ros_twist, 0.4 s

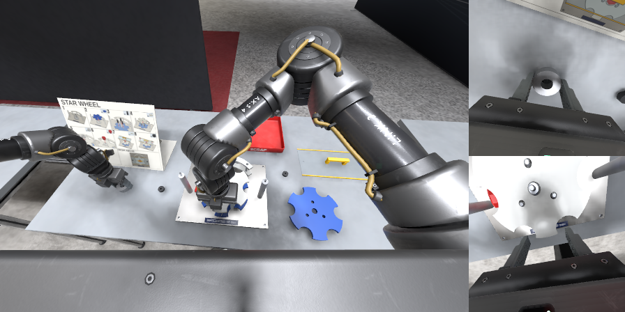R 299 47 123, 0 0 -100, -10 -100 0, 70. L 419 490 5, 0 0 -100, -8 -100 0, 51. Base. Head 0 54. Camera 123 1 640, 58 0 -81, 0 -100 0

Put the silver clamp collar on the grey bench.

right_twist: {linear: {x: -0.004, y: 0.005, z: -0.067}, angular: {x: 0.00, y: 0.00, z: 0.00}}
right_gripper: {position: 0.070}
left_twist: {linear: {x: 0.002, y: 0.000, z: -0.005}, angular: {x: 0.00, y: 0.00, z: 0.00}}
left_gripper: {position: 0.041}
cmd_vel: {linear: {x: 0.000, y: 0.000}, angular: {z: 0.000}}
head: {pan: 0.00, tilt: 0.00}
